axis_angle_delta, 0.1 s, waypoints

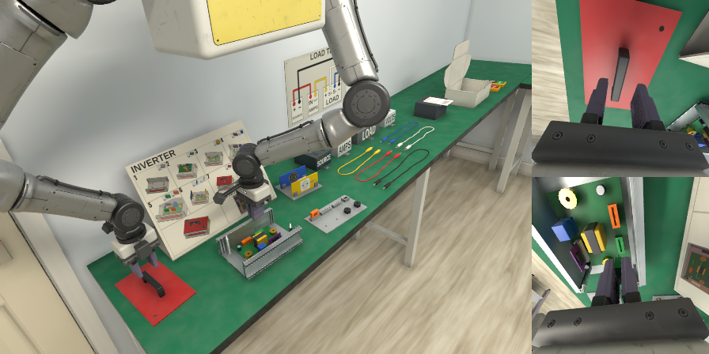R 83 -33 101, 0 0 -100, 100 -6 0, 8. L 164 285 80, -1 0 -100, 7 -100 0, 34. Base. Camera -550 444 694, 66 -55 -52, -68 -72 -10

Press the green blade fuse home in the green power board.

right position: -0.1 -0.1 -1.5; gripper: 0.0
left position: 0.0 0.0 0.1; rotation: 0.00 -0.02 -1.00 0.6
base: 0.0 0.0 0.0
